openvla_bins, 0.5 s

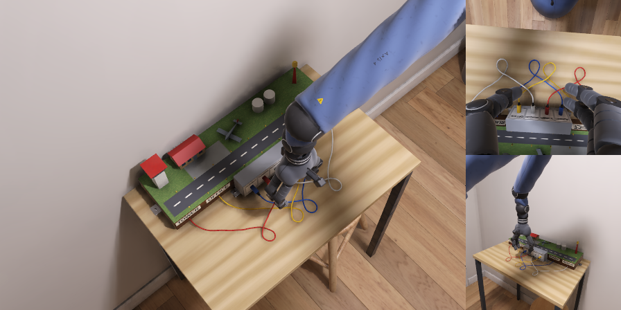R 161 82 1394, 6 46 89, -77 58 -25, 79, tips 0 -52 177, 15 50 178, -15 50 178. Base. Camera 1384, -8 -48 -87

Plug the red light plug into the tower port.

138 131 120 125 131 127 134 128 128 128 128 128 128 128 128 128 128 128 128
